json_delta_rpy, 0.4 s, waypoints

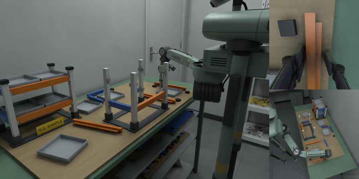R 680 -465 36, 0 0 -100, -1 -100 0, 40. Base. Camera 1 809 461, 57 -76 -31, -80 -60 -1

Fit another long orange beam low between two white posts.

{"arm": {"position": {"x": 0.3, "y": 0.0, "z": -1.2}, "rotation": {"roll": 0.0, "pitch": 0.1, "yaw": 0.1}, "grip": 0.14}, "base": {"forward": -0.1, "left": 0.2, "turn_left": 0.0}}
